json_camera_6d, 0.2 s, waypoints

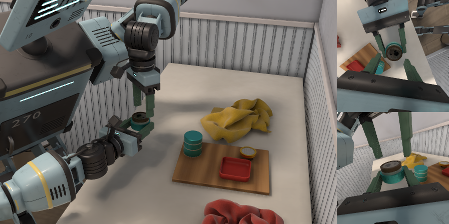R -78 33 1099, 53 -42 74, 85 26 -46, 55. L -70 -13 1073, -1 86 50, -50 -44 74, 64. Base. Camera 719, 1 -86 -50
{"right": {"position": [-0.078, 0.033, 1.099], "rotation": [-0.003, -0.868, -0.496, 0.849, 0.260, -0.461], "gripper": 0.055}, "left": {"position": [-0.070, -0.013, 1.073], "rotation": [-0.864, 0.244, -0.441, -0.504, -0.439, 0.744], "gripper": 0.064}, "base": [0.000, 0.000, 0.000]}

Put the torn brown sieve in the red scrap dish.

{"right": {"position": [-0.078, 0.034, 1.099], "rotation": [-0.003, -0.868, -0.496, 0.848, 0.261, -0.461], "gripper": 0.044}, "left": {"position": [-0.077, 0.001, 1.081], "rotation": [-0.864, 0.238, -0.444, -0.503, -0.441, 0.743], "gripper": 0.064}, "base": [0.000, 0.000, 0.000]}
